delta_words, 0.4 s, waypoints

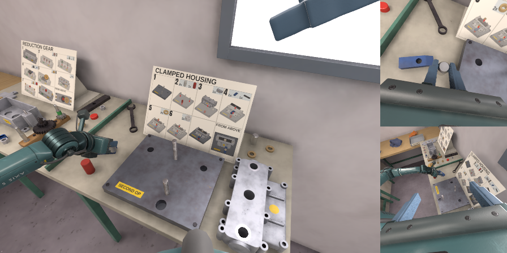R 118 36 230, -68 55 49, 55 -6 83, 110. L -289 488 465, 18 71 68, 97 1 -26, 24. Base. Head 2 41. Camera 1434, 0 66 75, 100 0 0

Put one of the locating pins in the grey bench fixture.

R right 0 L right 118 up 6 away 12 cw 9 close 24 B500500500
